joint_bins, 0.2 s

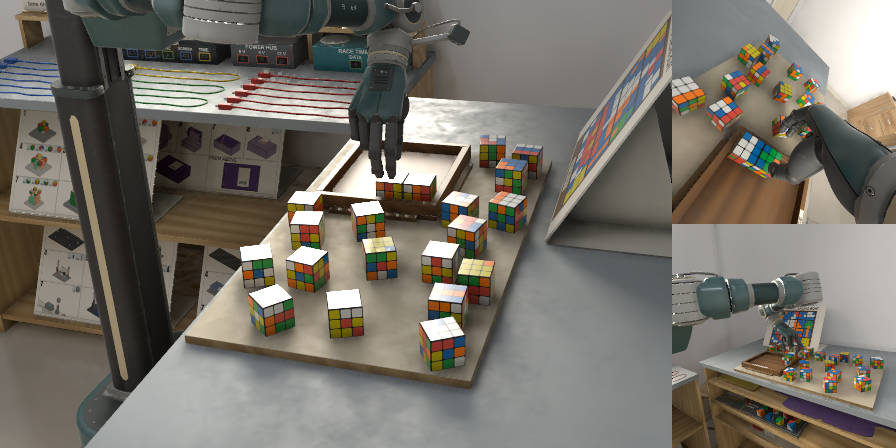R joints 93 30 -106 100 74 -109 154, 520 -144 96, 0 -1 -100, 8 -100 1, 51, tips 15 14 124, 24 79 125, 6 80 126, -10 40 66, -22 39 59. Torso joints 640. Base. Camera 942 -1361 657, -35 82 -46, 93 36 -6

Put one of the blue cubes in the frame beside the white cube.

141 148 111 135 120 146 106 137 128 128 128 128 128 128 128 128 128 128 128 128 128 128 128 129 128 128 128
